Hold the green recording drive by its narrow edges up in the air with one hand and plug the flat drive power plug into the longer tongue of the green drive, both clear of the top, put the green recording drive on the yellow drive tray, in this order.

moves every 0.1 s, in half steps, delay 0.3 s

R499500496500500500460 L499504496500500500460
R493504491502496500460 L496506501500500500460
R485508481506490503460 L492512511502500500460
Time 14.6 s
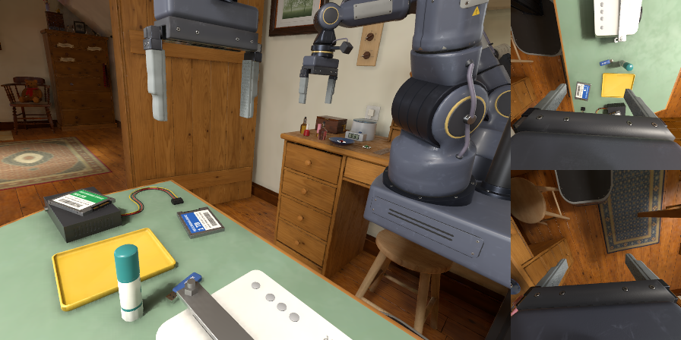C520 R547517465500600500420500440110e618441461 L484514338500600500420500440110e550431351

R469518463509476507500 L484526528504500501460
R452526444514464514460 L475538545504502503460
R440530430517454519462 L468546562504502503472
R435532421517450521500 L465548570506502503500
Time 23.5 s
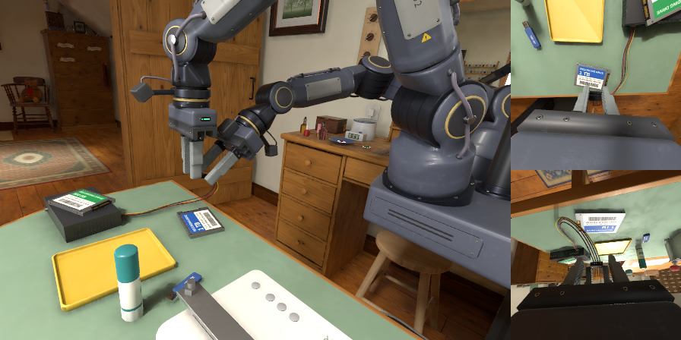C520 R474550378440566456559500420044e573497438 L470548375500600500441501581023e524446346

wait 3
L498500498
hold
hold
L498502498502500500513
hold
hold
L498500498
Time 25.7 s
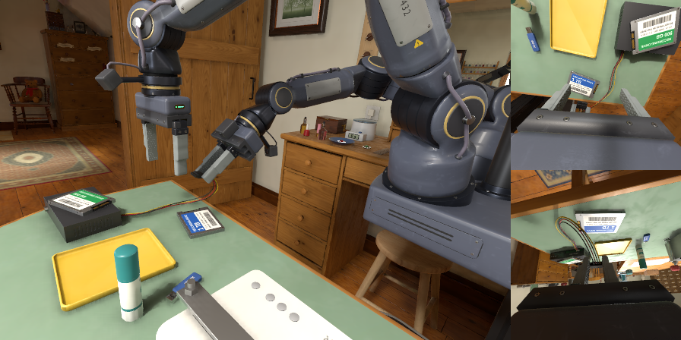C520 R474550378440567456559500420022e573497438 L457543372501600501424500565094e518451347

L436504498502432500500
L437506501502434500500
L437508501502434500500
L439510501504434501500
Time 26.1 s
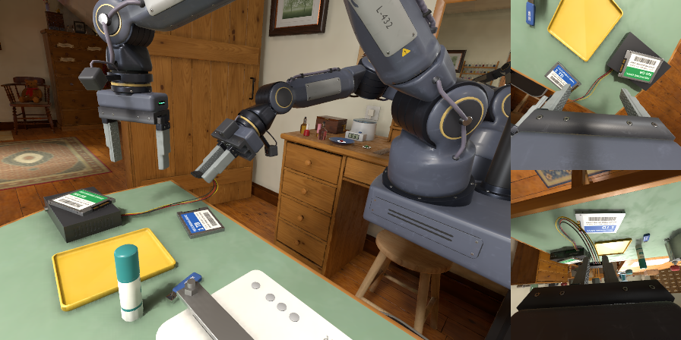C520 R474550378440566456559500420022e573496438 L445543372501600503402500521094e510458350

L441510501504436503500
L441512501502434502500
L443514502502432502500
L447514500502434502500
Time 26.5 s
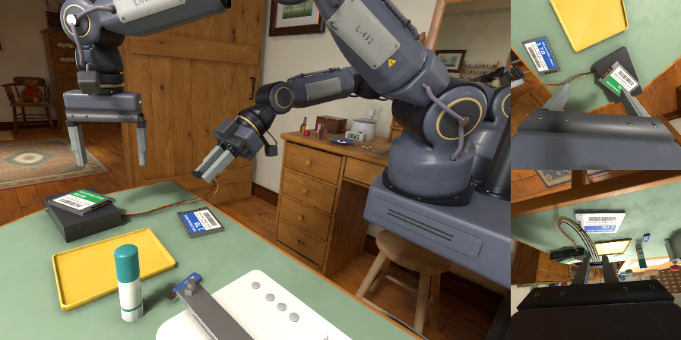C520 R474550378440566456559500420022e573496438 L432544373499600505404501474094e503467355

L452514499502436502500
L455516501502438502500
L462520500502448502500
L470520497502464502500
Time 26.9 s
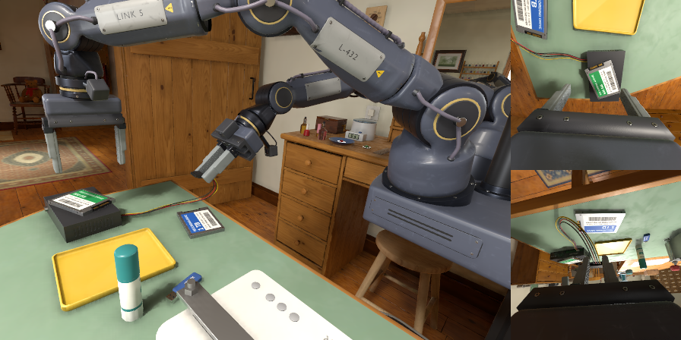C520 R474550378440566456559500420022e573496438 L422547373495600505427500431094e497477360

L480516499502480502500
hold
L490504499
hold
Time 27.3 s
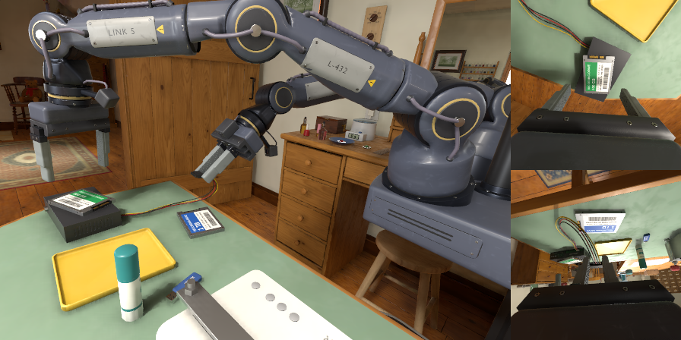C520 R474550378440566456559500420022e573496438 L415550374492600504457500409094e494485364

hold
hold
L488514498
L484528500
L482546499
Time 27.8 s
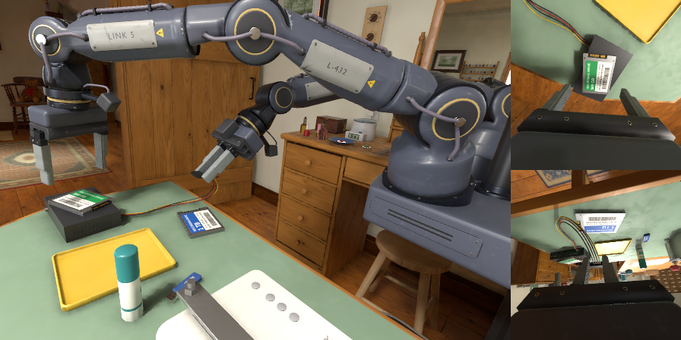C520 R474550378440566456559500420022e573496438 L415551374491600504460500408094e494486364

L482554499498502498500
L484550498
L486538500500500500500
L488524498
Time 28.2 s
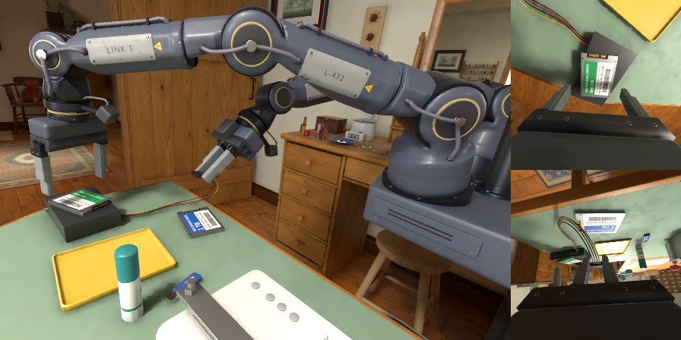C520 R474550378440566456559500420022e573496438 L414558374492600504460500408094e493490364

L488516498
hold
hold
L490502499
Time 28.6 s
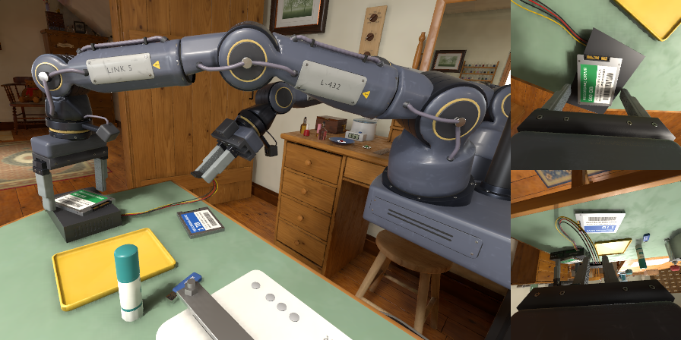C520 R474550378440566456559500420022e573496438 L413564374492600503460500408094e491495365

L490502499500500500460
L488502498500500500460
L488502498500500500460
hold
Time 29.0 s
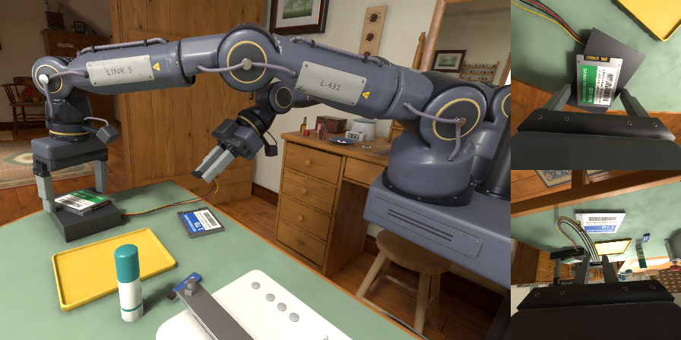C520 R474550378440566456559500420022e573496438 L413565374492600503460500408094e491496365

hold
hold
hold
L488502498500500500460
L490502499500500500460
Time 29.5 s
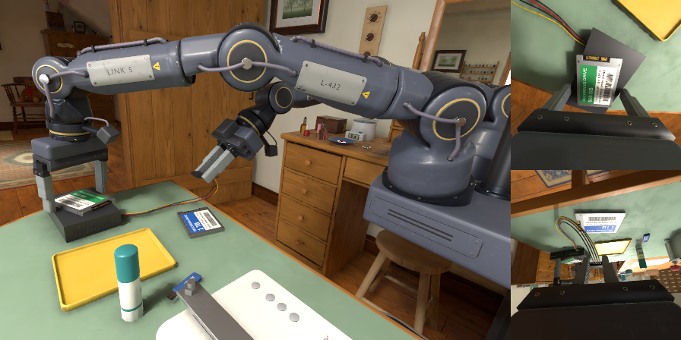C520 R474550378440566456559500420022e573496438 L413565374492600503460500408094e491495365

L490502499500500500490
L488502498500500498490
L488502498500500498490
hold
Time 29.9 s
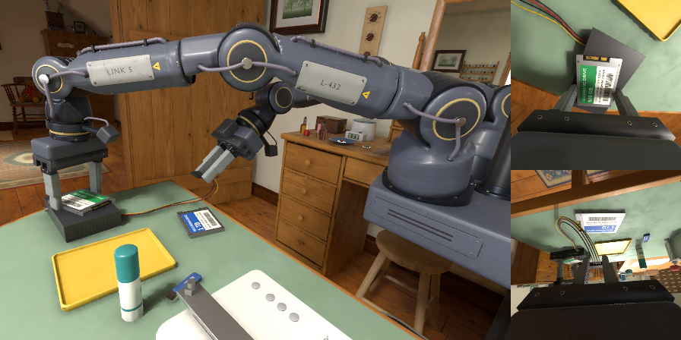C520 R474550378440566456559500420022e573496438 L413565374492600503460500408069e491495365

hold
hold
hold
hold
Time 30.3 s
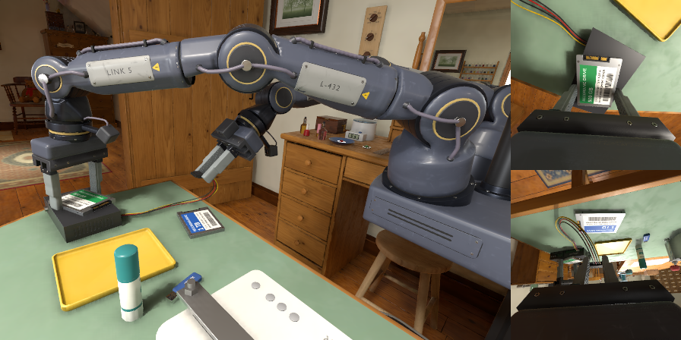C520 R474550378440566456559500420022e573496438 L413565374492600503460500408069e491496365

L492496499
L496486497
L512464490500494500500
L533444481502484502500e547354471
L555438472501466504500
L570448468503448507500
L582462464503436509500
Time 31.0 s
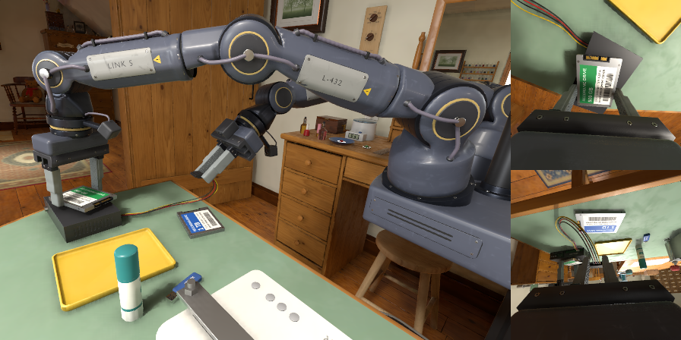C520 R474550378440566456559500420022e573496438 L415562373492600503461500408069e492490364

L590470465501434508500
L590478467499436508500
L590484469499434508500
L584490476497436508500
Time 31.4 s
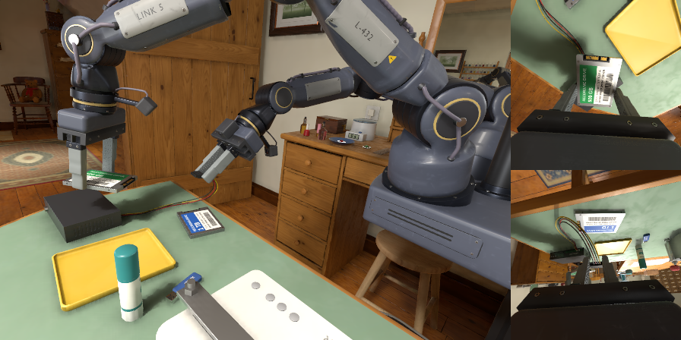C520 R474550378440566456559500420022e573496438 L427551368486599501489500401069e505463357

L575494485497440508500
L557500497497458504500
L538504504498478502500
L518504503500490500500
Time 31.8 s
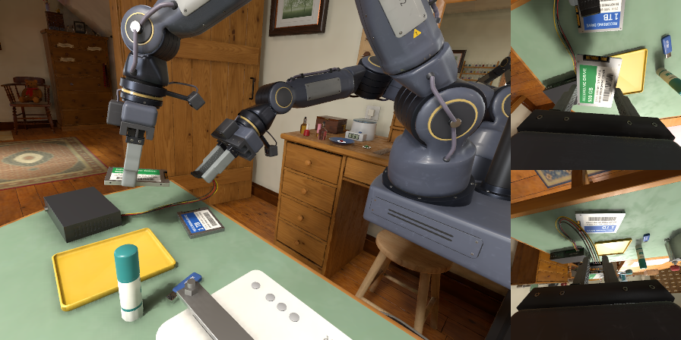C520 R474550378440567456559500420022e573497438 L446546362480598493536500407069e520446359

hold
L498502498500500498500
hold
R493500495
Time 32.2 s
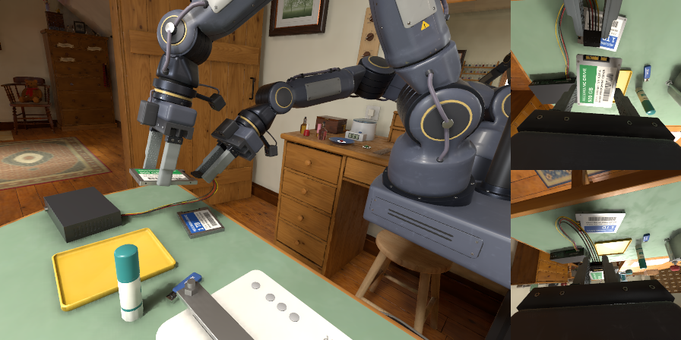C520 R474550378440566456559500420022e573497438 L457545361479597485559500420069e525441361

R489498490502500500500 L496502497
R488496488504500501500
R486498488
R485498492
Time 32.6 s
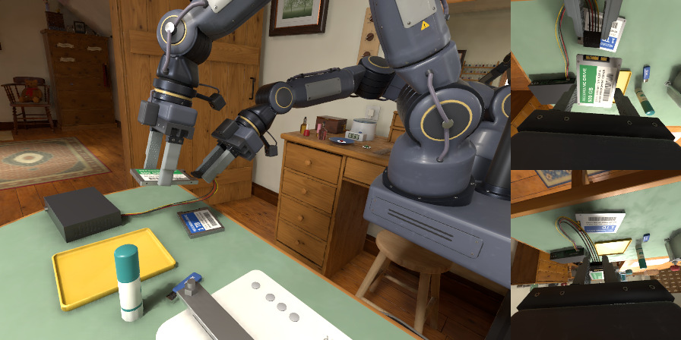C520 R474550378440566456559500420022e573497438 L458545362480597485560500420069e525441361

R485500490
R485500492
R485500492 L498502498
R485498492 L500504500
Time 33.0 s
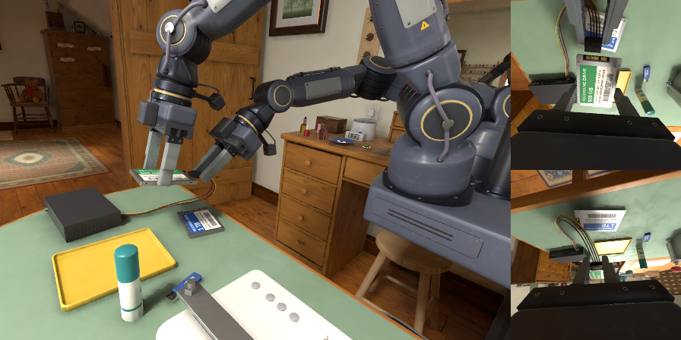C520 R473550376440567457559501419022e572497435 L457545362480597485559500420069e525441361

R485498490498500502500 L502504502502502498500
R484498487497500504500 L503504505503502496500
R482496487 L507506505503502494500
R480496485 L509508507
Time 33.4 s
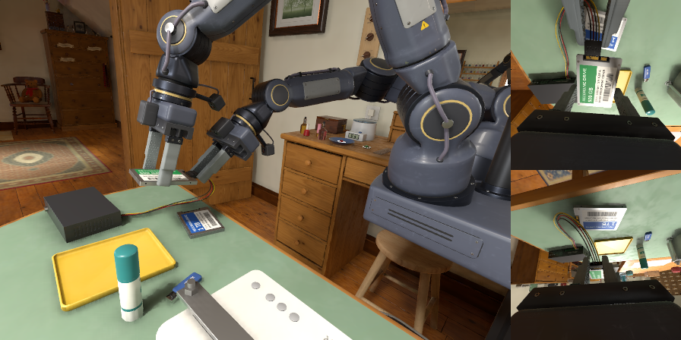C520 R472550376440567457559502420022e572498434 L457545361479597485560500420069e525441361

R478496485497500504500 L511508510503504492500
R478496485 L513508510
R478496485 L514508512505504493500
R480496485 L513508510
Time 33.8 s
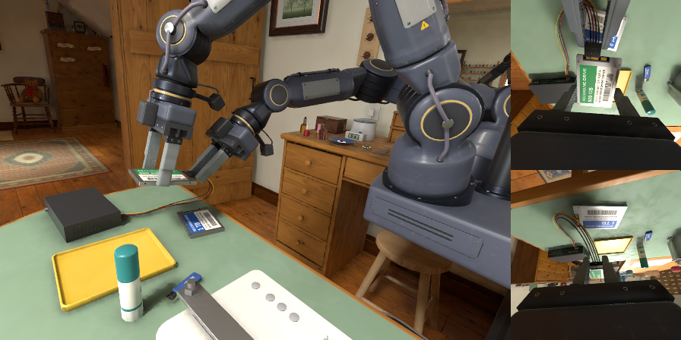C520 R471550375440567457559501420022e572499433 L457545361479597485560500420069e525441361

hold
hold
R484496487 L513508510
R487498490 L511506508503502494500
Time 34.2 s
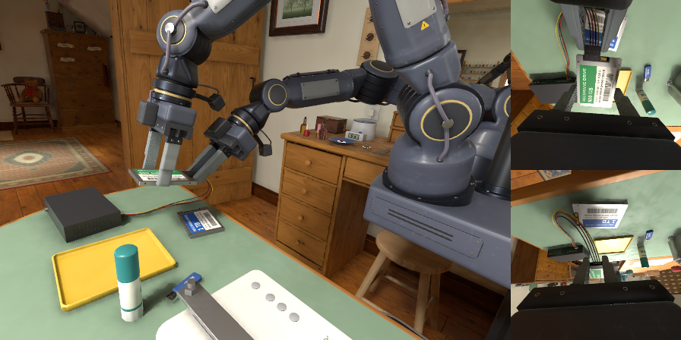C520 R471549375440567457559501420022e572500432 L457545361479597485559501419069e525441361

R491498493500500502500 L507506505
R493498495 L504504503503500496500
R494500497 L500502498500500498500
R496500497 L496502497
R494500497500500500500
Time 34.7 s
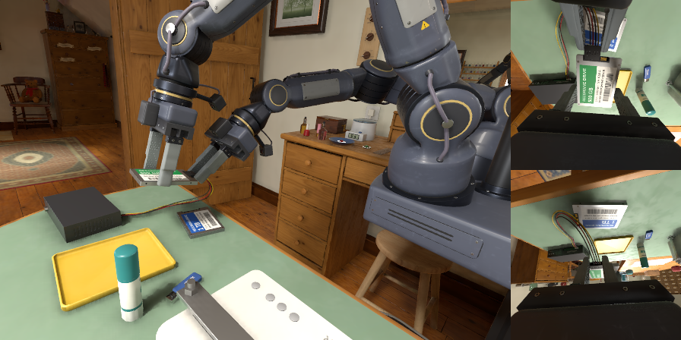C520 R471549375440567457559501419022e572499433 L457545362480597486559500419069e525441361

hold
hold
hold
R493500495
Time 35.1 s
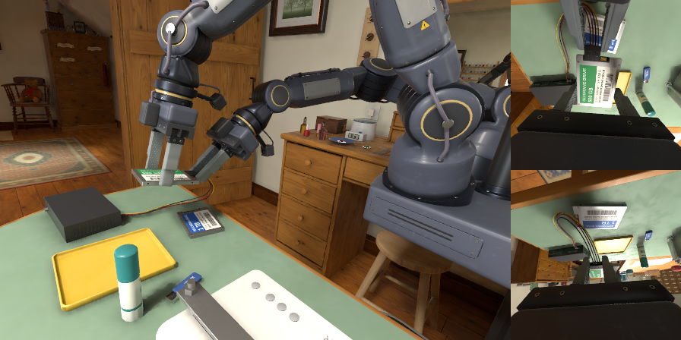C520 R472549376439566457559501419022e572498434 L458545362481597486559500419069e525441361

R491500495500498500513 L497502495
R491500493
R491498495 L496502497
R491498495
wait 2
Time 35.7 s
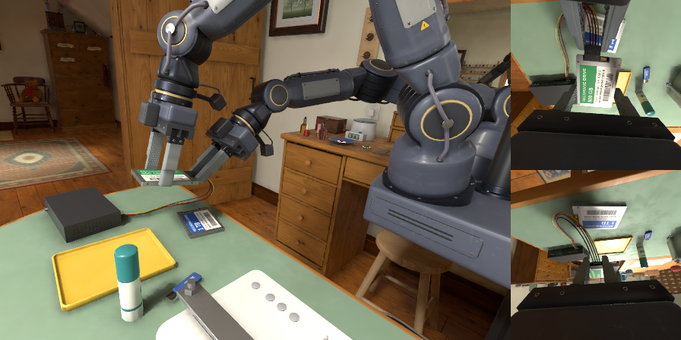C520 R472550375440567456560501420022e572499433 L458545362480597486559500419069e525441361

R490500497502500502510
R494496499 L495502495
R500488500500500500500 L490502488
R509474507 L476506470502500498500
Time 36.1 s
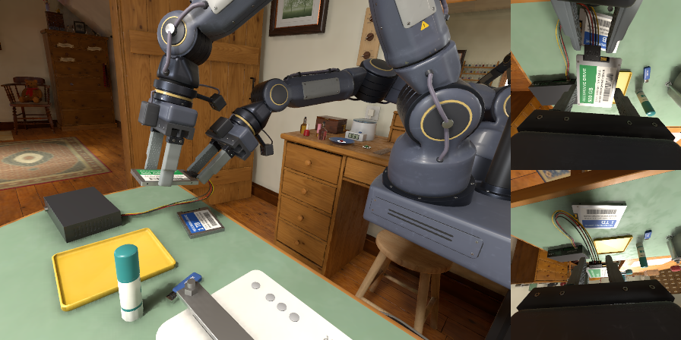C520 R472549375440567456560501420035e572499433 L458545362480597486559500419069e525441361

R518466515 L465514452503498496500
R523468520e527434577 L457526435505498493500
R524476518e529440573 L456536427505496491500
R522482517 L459544425506496489500
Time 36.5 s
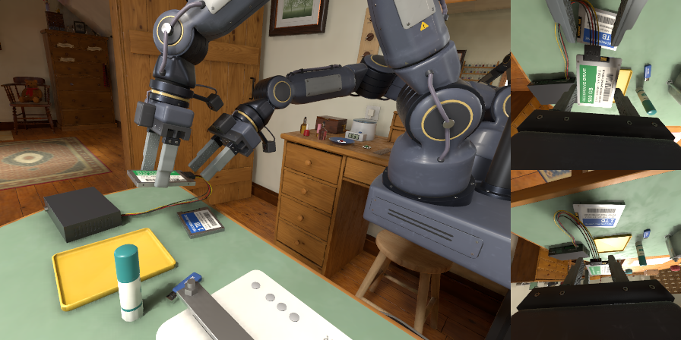C520 R473546376439566456559501420045e573495436 L456546360481597486559500419069e524442361

R522486515 L462550430507496491500
R524490516 L467556438507496491500
R522488517 L473560449505496491500
R518488515 L483554467
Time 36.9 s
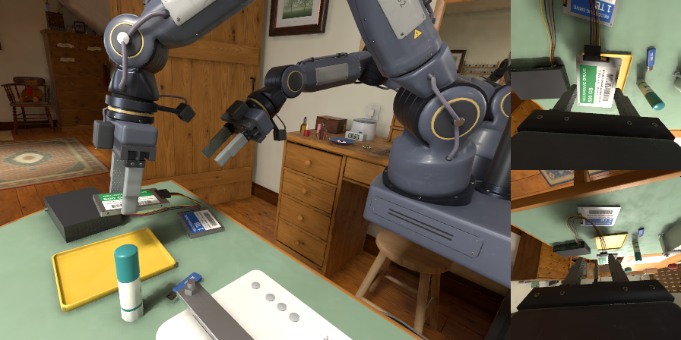C520 R479541381439566456559502420045e576487444 L448552346488599489561499421069e514452356

R511490510 L491538482502500498500
L495518491
hold
hold
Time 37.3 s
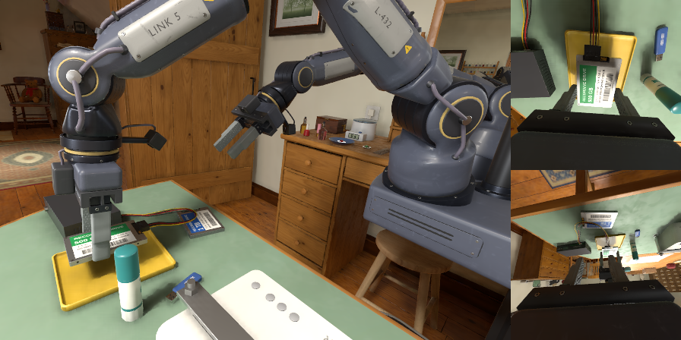C520 R485538385439566456559502420045e579481450 L443564336494600493563499422069e505464351

hold
L496510497500498498500
L494520497
L495528495502500498500
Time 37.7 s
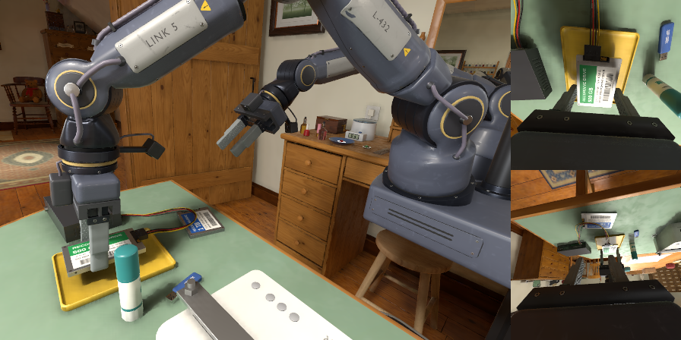C520 R486537386439566456559501420045e580480451 L443566335494600494563499422069e504466350

L495526495
L497520495
R496500497 L496512497
L496506497
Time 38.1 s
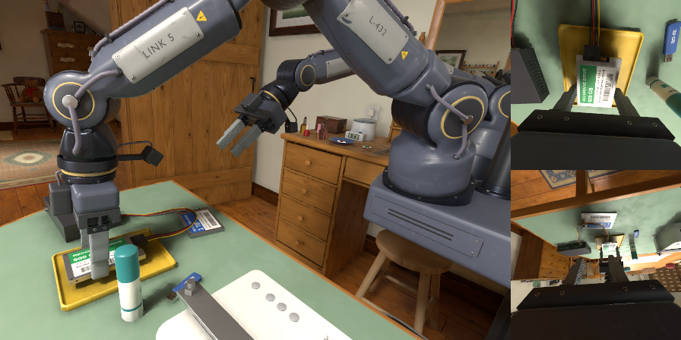C520 R485537386439566456560501420045e580480451 L442569335495600494563499423069e503468350

L496504497
hold
hold
L496504497500500500515
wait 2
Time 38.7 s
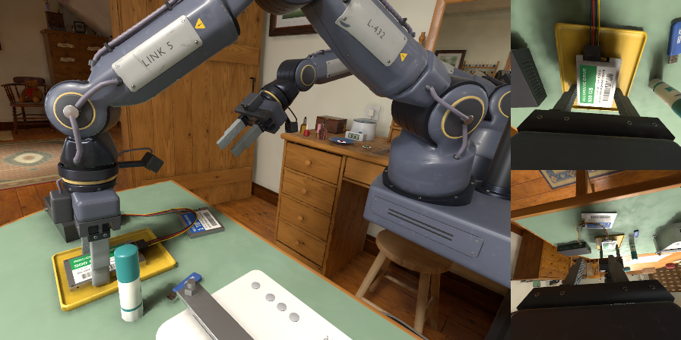C520 R486537386439566456560501420045e580480451 L442572335495600495563499423069e502470350

hold
hold
hold
L496498497
L496490497
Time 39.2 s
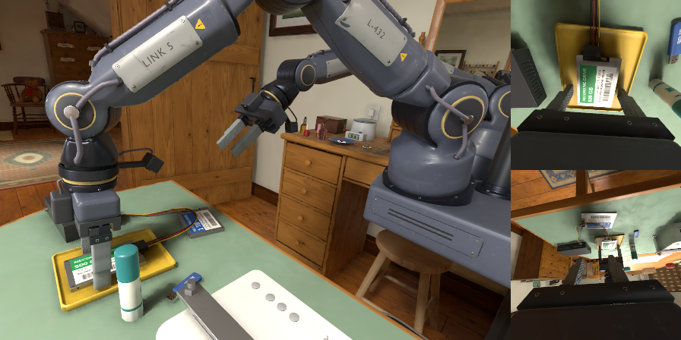C520 R486537386439566456560501420045e580480451 L442572335495600495563499423084e502470350

L496472497
L497450495
L497436495
L496430497
L494438497
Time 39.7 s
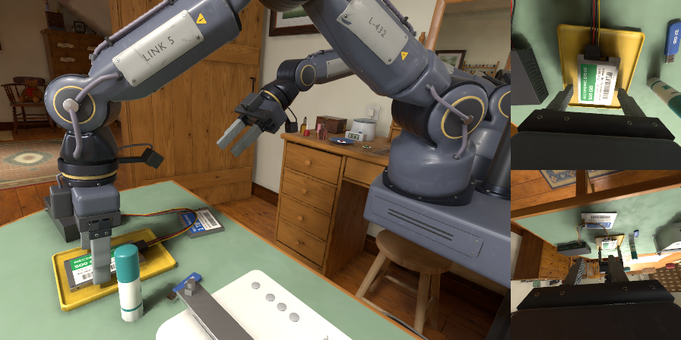C520 R486537386439566456560501420045e580480451 L442570335495600495563499423084e503468350

L494452497
L496472497
L496490497
hold
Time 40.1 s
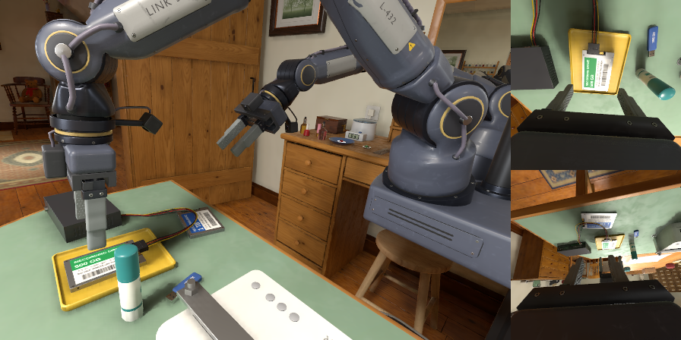C520 R486537386439566456560501420045e580480451 L442557335494600495563500423084e508461351

hold
hold
hold
hold
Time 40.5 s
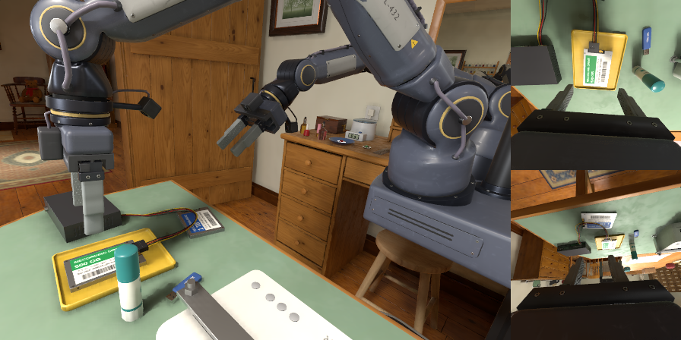C520 R486537386439566456560501420045e580480451 L442551335494600495563499423084e509459351

hold
hold
hold
hold
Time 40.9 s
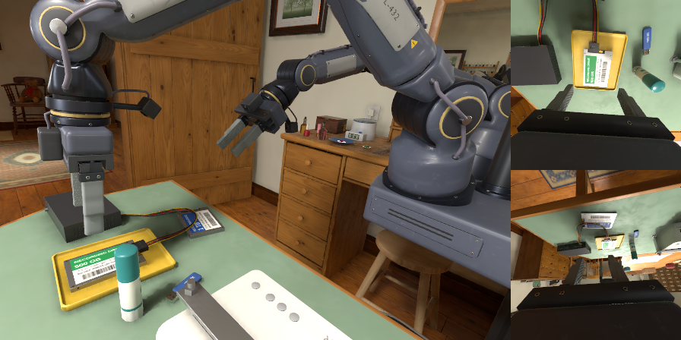C520 R486537386439566456560501420045e580480451 L442551335495600495563499423084e509459351

hold
hold
hold
hold
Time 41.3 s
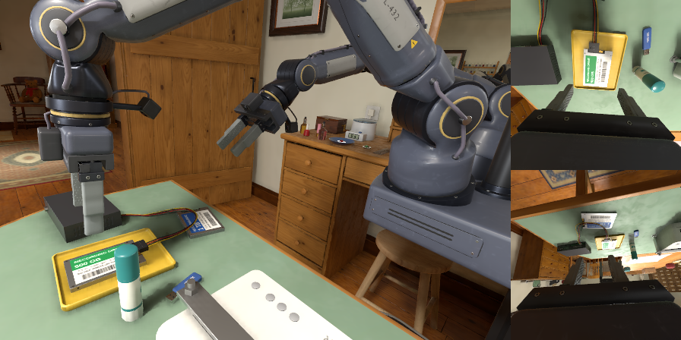C520 R486537386439566456560501420045e580480451 L442551335495600495563499423084e509459351

done
